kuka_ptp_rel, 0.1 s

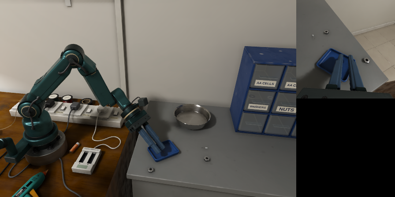R joints -19 39 122 -117 43 -21, 423 15 38, 70 -40 -59, -49 -87 0, 14. Camera 481 -533 579, -15 84 -53, 99 17 0

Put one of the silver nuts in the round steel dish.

PTP_REL {A1 3.74, A2 -1.82, A3 2.86, A4 -5.52, A5 -0.55, A6 2.33}
